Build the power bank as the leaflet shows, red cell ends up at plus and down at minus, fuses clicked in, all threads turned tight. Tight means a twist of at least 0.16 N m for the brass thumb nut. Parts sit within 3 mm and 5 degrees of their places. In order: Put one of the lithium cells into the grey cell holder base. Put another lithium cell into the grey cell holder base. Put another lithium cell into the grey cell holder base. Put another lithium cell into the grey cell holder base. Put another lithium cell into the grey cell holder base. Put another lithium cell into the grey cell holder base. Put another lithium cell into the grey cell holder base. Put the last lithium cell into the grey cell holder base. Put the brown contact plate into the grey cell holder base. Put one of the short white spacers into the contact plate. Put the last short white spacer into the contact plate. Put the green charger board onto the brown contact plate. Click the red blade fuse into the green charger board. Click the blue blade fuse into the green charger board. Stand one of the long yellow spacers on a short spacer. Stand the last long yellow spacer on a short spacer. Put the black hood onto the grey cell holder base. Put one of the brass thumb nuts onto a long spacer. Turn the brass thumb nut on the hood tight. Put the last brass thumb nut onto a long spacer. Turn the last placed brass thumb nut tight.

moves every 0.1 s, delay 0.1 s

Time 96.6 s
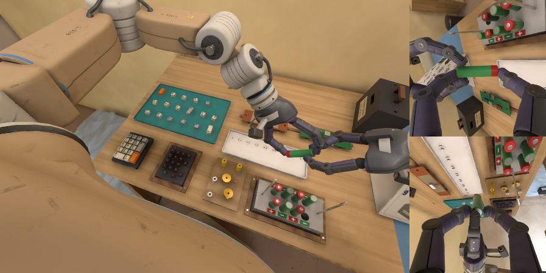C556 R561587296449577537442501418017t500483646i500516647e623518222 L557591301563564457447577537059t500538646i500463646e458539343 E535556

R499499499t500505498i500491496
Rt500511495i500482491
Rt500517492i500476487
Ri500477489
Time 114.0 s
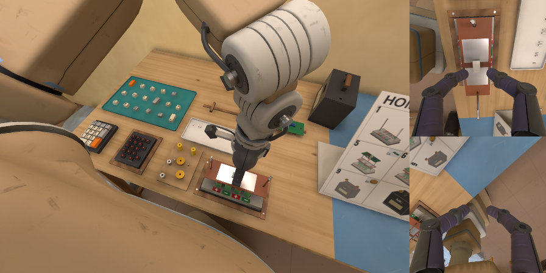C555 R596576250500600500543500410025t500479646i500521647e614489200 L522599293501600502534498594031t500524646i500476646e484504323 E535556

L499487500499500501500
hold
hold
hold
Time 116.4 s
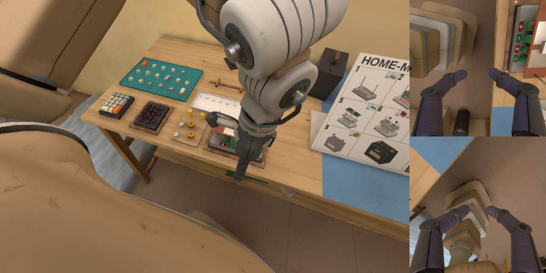C555 R595576250500600500543500410025t500479646i500521647e614489200 L521593294500600500533500594033t500526646i500475646e481501323 E535556

L481509538500486500500
L474512546500482499500
L469513547500481499500
L463513545501480500500e457512521
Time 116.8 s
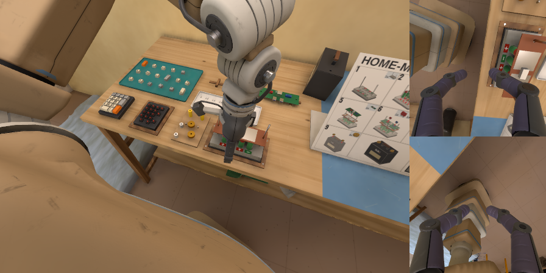C555 R595576250500600500543500410025t500479646i500521647e614489200 L515597308500600500515500599033t500526646i500475646e471505331 E535556

L460513540501480500500e457511516
L456513536501480500500e452512514
L452514532500480500500e451514510
L450516527500481501500
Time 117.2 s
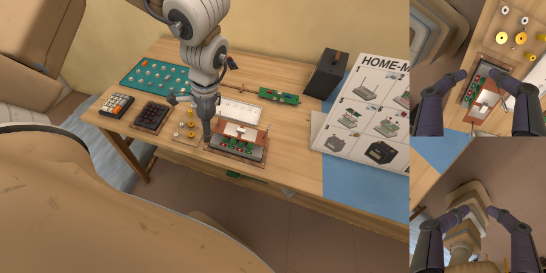C555 R595576250500600500543500410025t500479646i500521647e614489200 L499603326501600500486500599033t500526646i500475646e451510339 E535556

L452517521501483501500
L461522514501486500500
L472526508500490500500
L485521504
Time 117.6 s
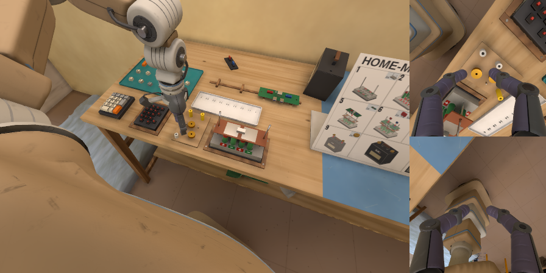C556 R596576250500600500543500410025t500479646i500521647e615490200 L479611335501600500461500592033t500526646i500475646e432518341 E535556

L495514501
L499506499501500500500
hold
hold
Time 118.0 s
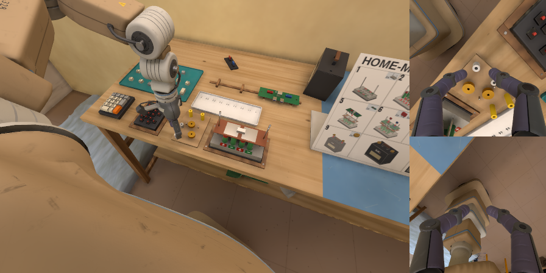C556 R596576250500600500543500410025t500479646i500521647e615490200 L475618337500600500458500591033t500526646i500475646e429523341 E535556

hold
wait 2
L501499499
L502498498
L501498498
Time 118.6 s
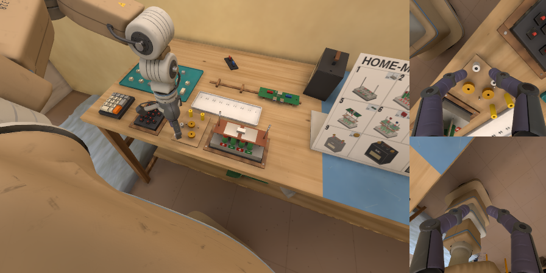C556 R596576250500600500543500410025t500479646i500521647e615490200 L476618336500600500458500591033t500526646i500475646e429523341 E535556

hold
hold
L499501498t500495500i500505500
L499505498500499500500
L499509498t500495500i500505500
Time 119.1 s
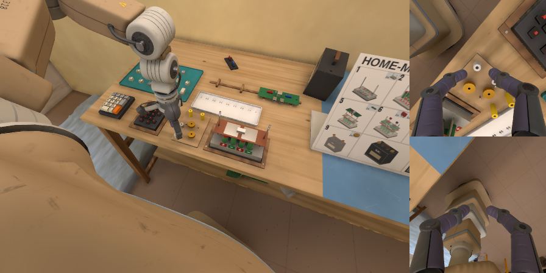C556 R596576250500600500543500410025t500479646i500521647e615489200 L476619336500600500458500591031t500524646i500476646e429523341 E535556

L499511499t500495500i500505500
L500509499t500495500i500505500
L500506499t500495500i500505500
Lt500495500i500505500
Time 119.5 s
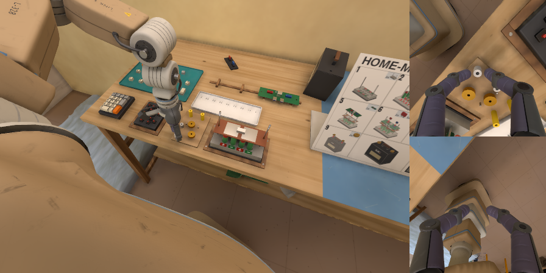C556 R596576250500600500543500410025t500479646i500521647e615490200 L476623336500600500457500590018t500517646i500483646e430525342 E535556

Lt500495500i500505500e500507500
L500499499t500495500i500505500
Lt500497498i500505498
Lt500493496i500512494
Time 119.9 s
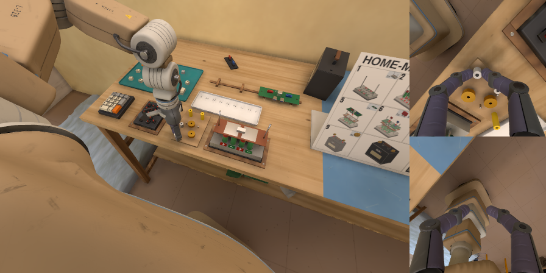C556 R596575250500600500543500410025t500479646i500521647e614489200 L476623336500600500457500590010t500513647i500486647e430527342 E535556

Lt500488494i500519491
Lt500487494
hold
L500493499
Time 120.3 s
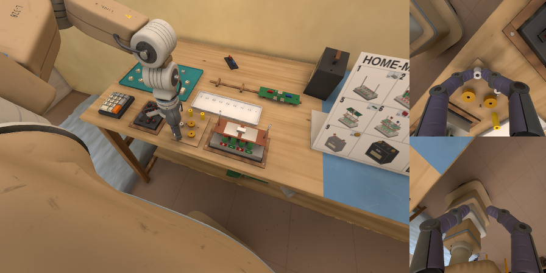C556 R596575250500600500543500410025t500479646i500521647e614489200 L476623336500600500457500590007t500512645i500488646e430527342 E535556

L502485499
L510469499500502500500t500488495
L521450499500503500500
L536438499500505500500e529455493
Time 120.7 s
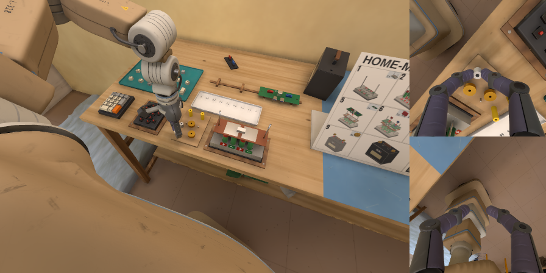C556 R596575250500600500543500410025t500479646i500521647e614489199 L477617336501600500458500591007t500512645i500488646e430523342 E535556

L548438498500507501500e543451489
L555448497500508501500e550459486
L555462497499507500500e551468483
L547473498500506500500e544478484
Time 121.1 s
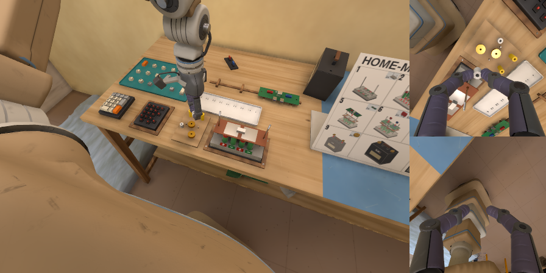C555 R596576250500600500543500410025t500479646i500521647e614489200 L496594336500600500466500594007t500512645i500488646e445506338 E535556

L533483499500505499500e532489488
L519491499500503499500
L507498500
L501501500
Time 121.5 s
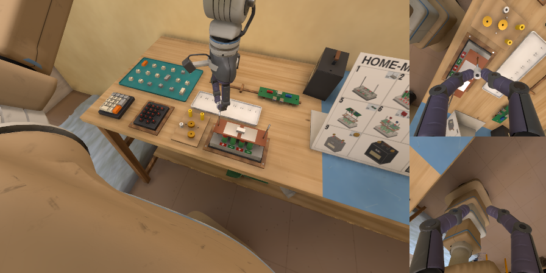C555 R595576250500600500543500410025t500479646i500521647e614489200 L511586335500600500473500596007t500512645i500488646e459499332 E535556

hold
hold
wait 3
L498499499
L498500499
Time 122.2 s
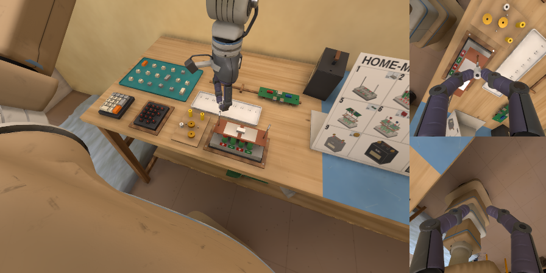C555 R595575250500600500543500410025t500479646i500521647e614489200 L512586335500600500473500596007t500512645i500488646e459499332 E535556

hold
L498499499
hold
hold
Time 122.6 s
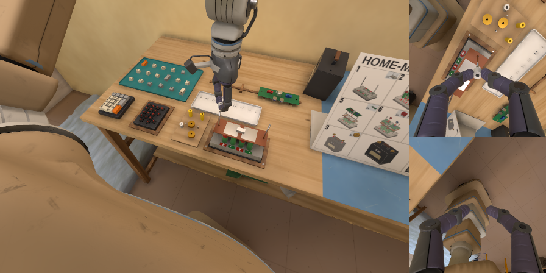C556 R595575250500600500543500410025t500479646i500521647e614489200 L511587335500600500473500596007t500512645i500488646e459499332 E535556

L499501500
L499504500499501499500
L498506499
L498505499
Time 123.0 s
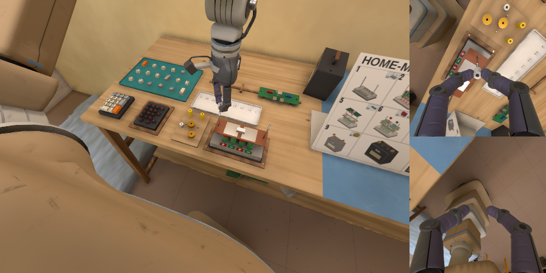C555 R595576250500600500543500410025t500479646i500521647e614489200 L511588336501600499474501596007t500512645i500488646e459500333 E535556

hold
hold
hold
L500501499
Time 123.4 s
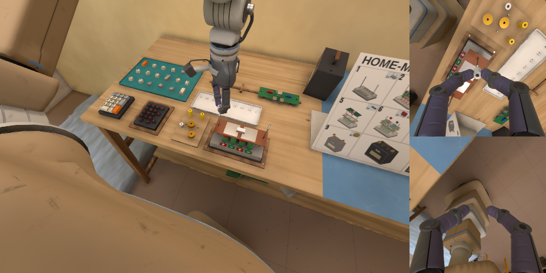C556 R595575250500600500543500410025t500479646i500521647e614489200 L511589335501600499474501597007t500512645i500488646e458501334 E535556

L500503499
L499504499
L499504499
hold
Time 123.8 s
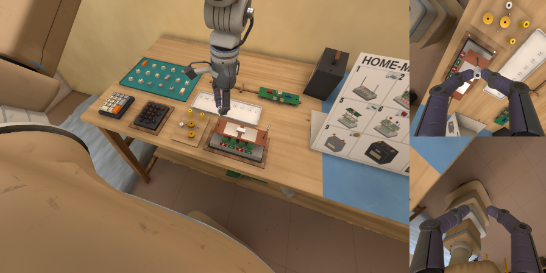C556 R595575250500600500543500410025t500479646i500521647e614489200 L511591335501600499474501597007t500512645i500488646e459502334 E535556

hold
hold
L499503499
L499508499
L499516500
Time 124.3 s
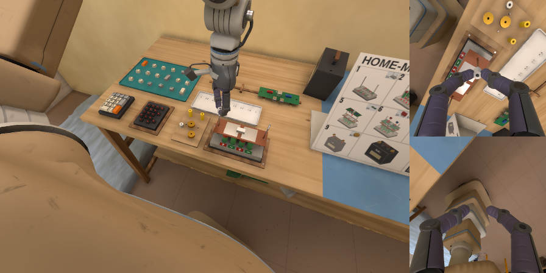C555 R595575250500600500543500410025t500479646i500521647e614489200 L511592335501600499474501597007t500512645i500488646e459503334 E535556

L498522499
L498526499
L499525499
L499519499
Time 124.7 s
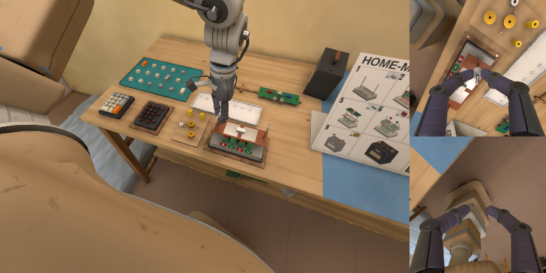C556 R595575250500600500543500410025t500479646i500521647e614489200 L511601335501600499474501597007t500512645i500488646e461508336 E535556

L499511499
L499505499
hold
hold
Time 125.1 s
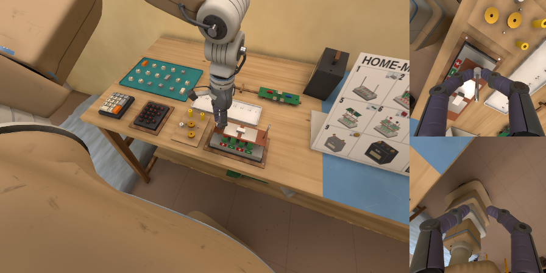C556 R595575250500600500543500410025t500479646i500521647e614489200 L511607335501600499474501597007t500512645i500488646e462512338 E535556

L499498500
Lt500491496i500514494
Lt500497499i500505498
L499497499t500501500i500499500
L499491499t500503500i500497500
L497487500500499500500t500505500i500495500
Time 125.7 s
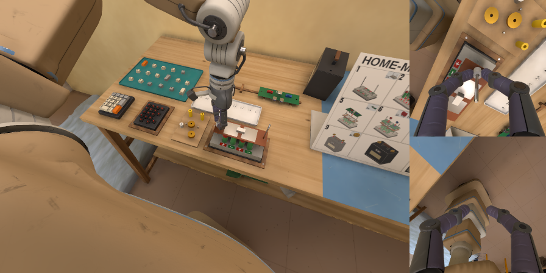C556 R595575250500600500543500410025t500479646i500521647e614489200 L511607335501600499474501597010t500513646i500487646e462512338 E535556

L489488502500497500500t500512500i500488500
L480492506500494500500t500510500i500490500
L465497512500489500500e470497504
L453501517500485501500i500498500
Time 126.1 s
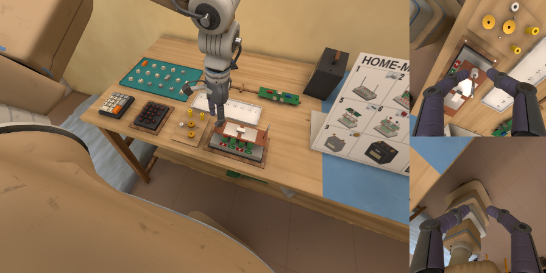C555 R595576250500600500543500410025t500479646i500521647e614489200 L507603337501600499470501595030t500524646i500477646e457510338 E535556

L447509519500484501500
L448519518500485501500
L457528514501487501500
L471530509501491501500e479528506
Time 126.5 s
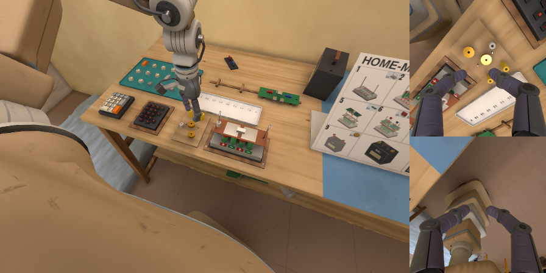C556 R596575250500600500543500410025t500479646i500521647e615489200 L487607344501600499450501586034t500525646i500475646e438513340 E535556

L485524504500495501500e491523505
L494515501e499512503
L499507500
L500501499501500500500
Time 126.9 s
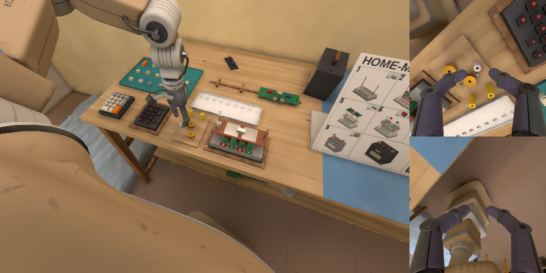C556 R596576250500600500543500410025t500479646i500521647e615489200 L479618347500600499442501582034t500525646i500475646e433521342 E535556

hold
hold
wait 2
L501498499
hold
